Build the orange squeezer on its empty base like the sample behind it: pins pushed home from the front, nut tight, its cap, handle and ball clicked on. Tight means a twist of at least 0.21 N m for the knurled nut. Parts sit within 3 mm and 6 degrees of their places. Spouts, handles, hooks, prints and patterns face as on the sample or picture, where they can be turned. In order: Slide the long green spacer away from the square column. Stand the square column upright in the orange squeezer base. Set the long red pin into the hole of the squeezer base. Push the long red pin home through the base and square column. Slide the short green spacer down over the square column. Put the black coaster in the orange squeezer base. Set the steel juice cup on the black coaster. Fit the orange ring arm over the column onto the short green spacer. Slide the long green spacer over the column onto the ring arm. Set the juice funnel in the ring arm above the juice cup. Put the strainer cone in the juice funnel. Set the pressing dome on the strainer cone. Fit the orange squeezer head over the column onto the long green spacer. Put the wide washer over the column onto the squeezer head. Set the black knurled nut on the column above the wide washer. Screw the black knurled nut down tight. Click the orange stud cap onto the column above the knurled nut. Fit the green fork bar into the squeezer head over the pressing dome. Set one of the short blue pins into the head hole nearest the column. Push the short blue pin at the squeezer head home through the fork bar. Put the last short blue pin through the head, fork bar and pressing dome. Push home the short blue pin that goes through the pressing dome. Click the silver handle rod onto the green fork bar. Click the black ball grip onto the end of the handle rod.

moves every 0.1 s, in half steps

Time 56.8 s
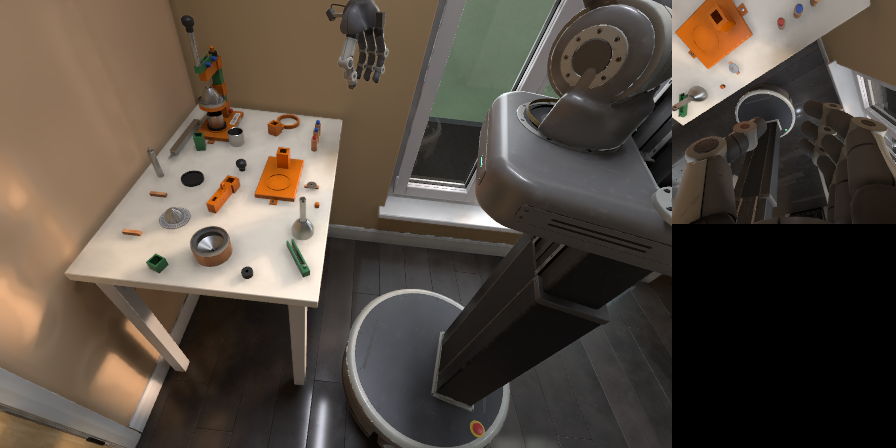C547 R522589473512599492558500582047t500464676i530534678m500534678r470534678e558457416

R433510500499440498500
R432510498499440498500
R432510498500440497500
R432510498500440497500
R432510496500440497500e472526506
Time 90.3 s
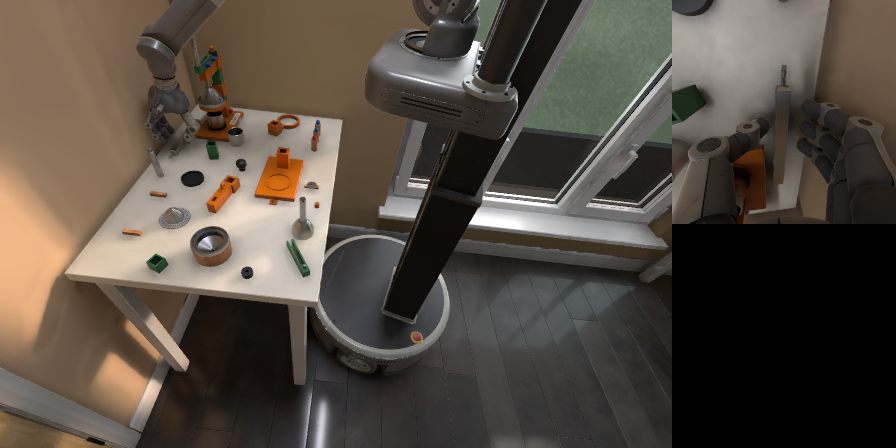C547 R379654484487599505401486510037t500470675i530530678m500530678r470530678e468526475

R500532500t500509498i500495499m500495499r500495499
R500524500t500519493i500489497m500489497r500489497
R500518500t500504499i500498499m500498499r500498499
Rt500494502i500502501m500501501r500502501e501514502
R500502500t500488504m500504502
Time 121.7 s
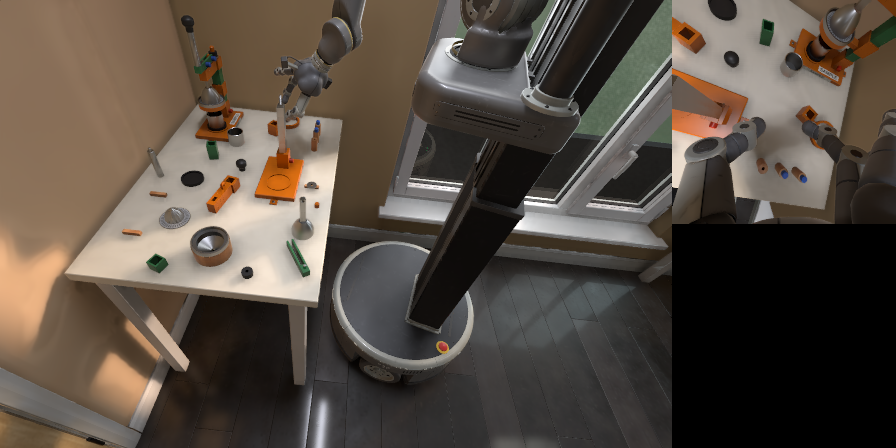C547 R470622490446583514480471593049t500463676i530624657m500535678r470625657e535470488

R433430530495472484500
R436436515496476485500
R442446496497480490500
R448460474497480492500
R455472456497482492500
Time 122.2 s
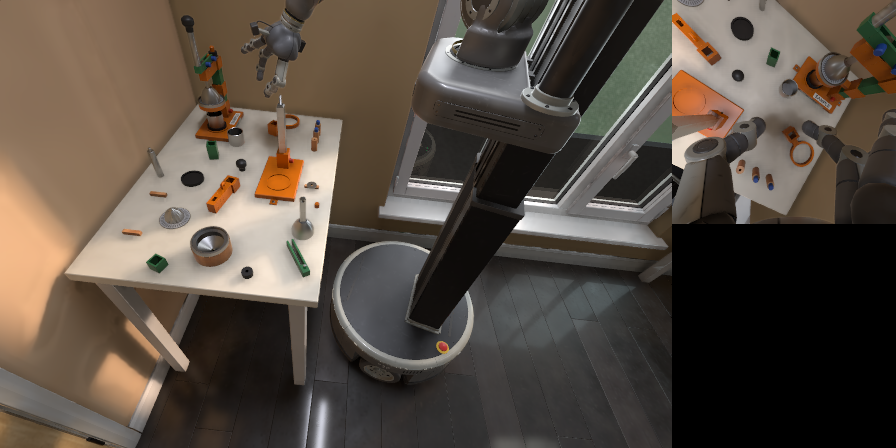C547 R454606491455589500456477587049t500463676i530624657m500535678r470625657e539462483

R462486436497482492500
R465494416497478492500
R469500404498476491500
R471502400498476491500
R471502400500478493500
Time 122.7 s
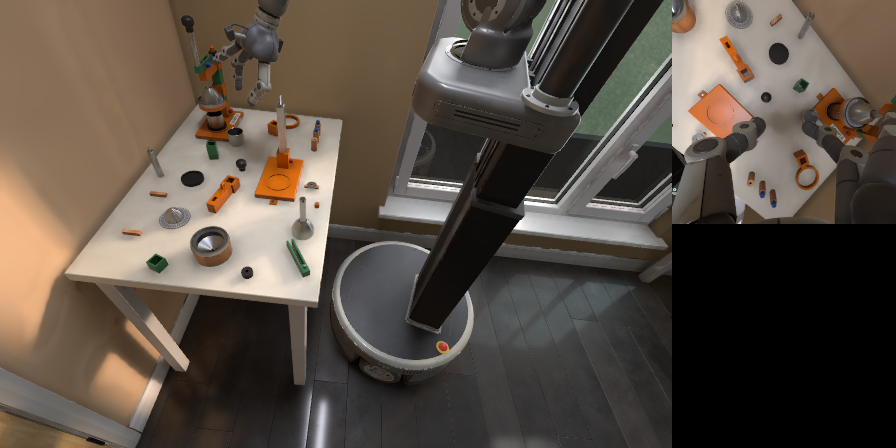C547 R444604468463592490437483576049t500463676i530624657m500535678r470625657e530461474

R471502400498478494500
R471502400498480494500
R471502400498480494500
R469502398498480494500
R469502398498482497500
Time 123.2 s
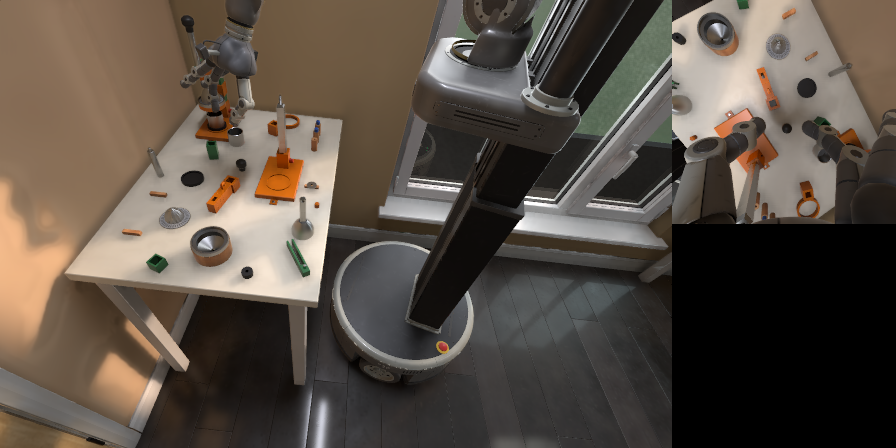C547 R436605440472594482422489562049t500463676i530624657m500535678r470625657e518464463

R471502400498484497500e465516463
R473502400498486497500e464518462
R472500399498486497500e465518456
R471502397498486497500e464520452
R469502398499488498500e466522451
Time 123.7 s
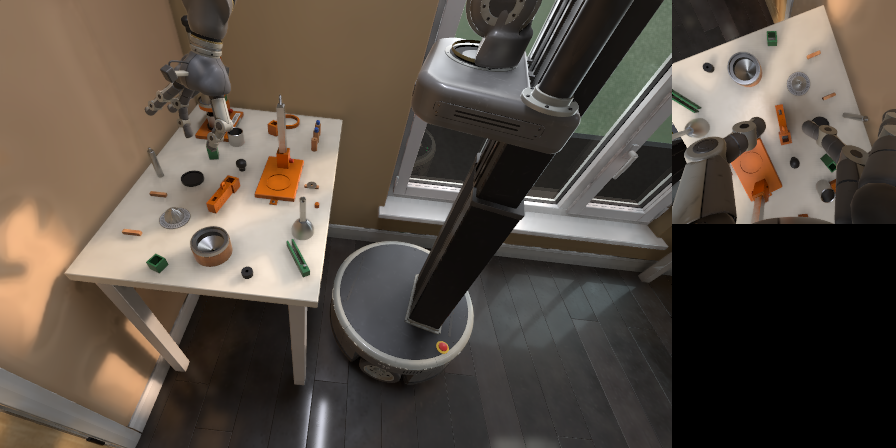C547 R429605415477595477415492552049t500463676i530624657m500535678r470625657e508469450

R471502400499490498500
R471506400499490498500
R469512401499492498500
R467524405499494498500
R468534409500494500500
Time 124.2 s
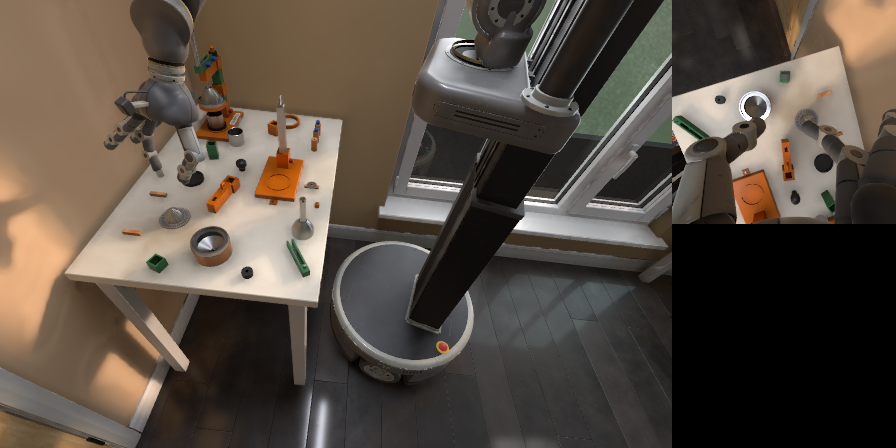C547 R419609384483595474410495543049t500463676i530624657m500535678r470625657e498478435

R467550418498494501500
R465566429498496501500
R468582449
R468590464
R470594473
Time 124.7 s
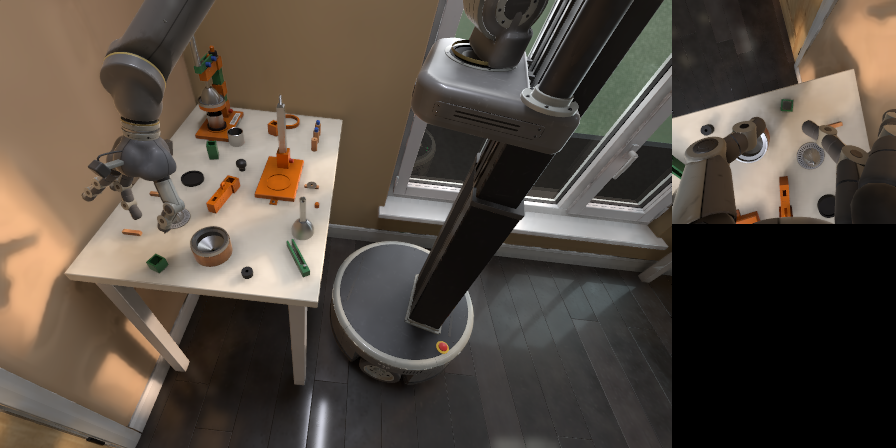C547 R410628366484595473408496540049t500463676i530624657m500535678r470625657e488499422

R472596479500500503500
R479582485
R490562493
R496534501
R498512501
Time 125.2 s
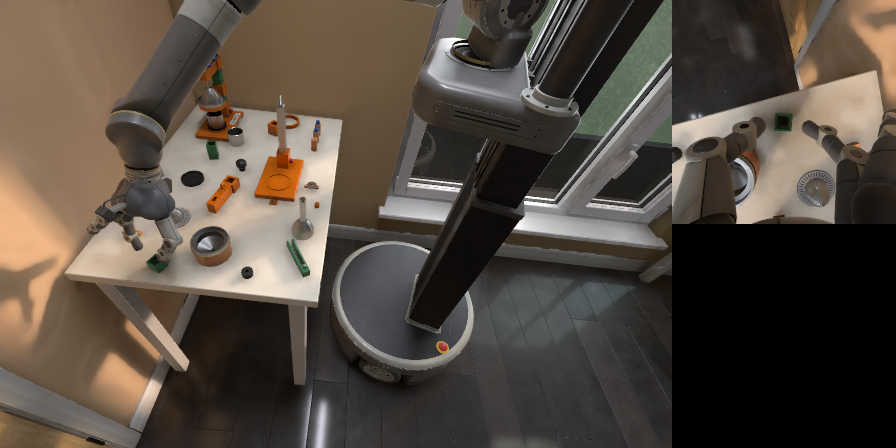C547 R405647363484595473408496540049t500463676i530624657m500535678r470625657e484518416

hold
R500500500500500500500
hold
hold
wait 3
R501518502
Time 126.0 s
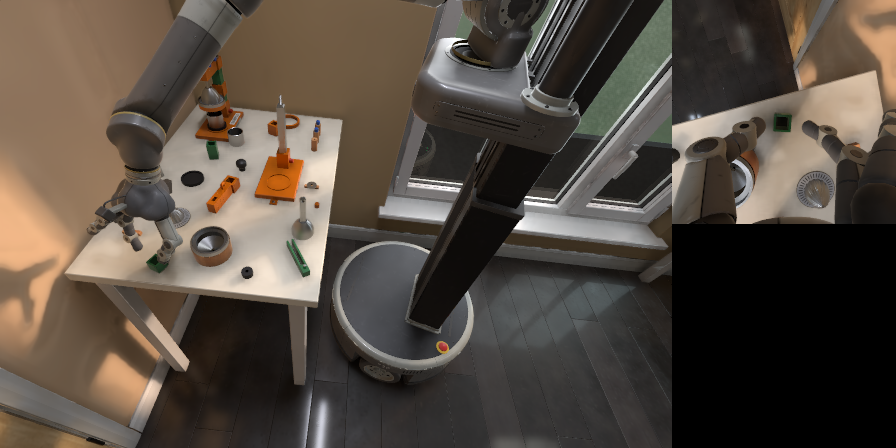C547 R405648363483595473408495540049t500463676i530624657m500535678r470625657e484518416

R501536502
R501542502499500498500
R498534501
R501526502
R500518500
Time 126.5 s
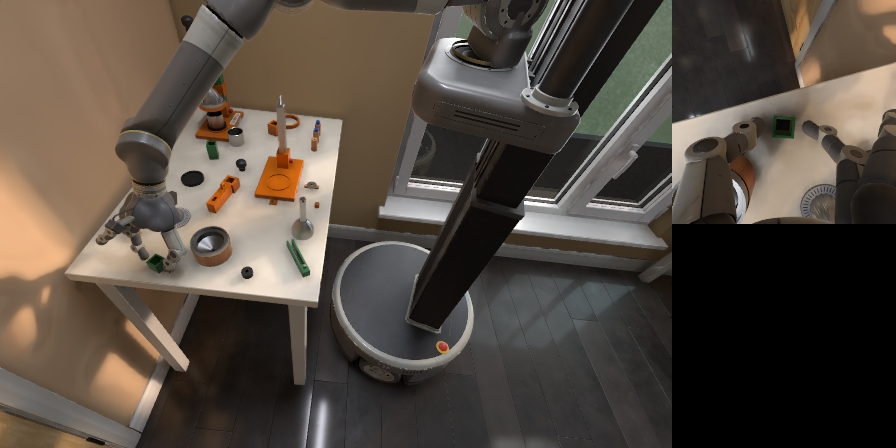C547 R405657363484595473408496540049t500463676i530624657m500535678r470625657e483527416

R500508500
hold
hold
Rt500505500m500495500
Rt500513500m500487500
hold
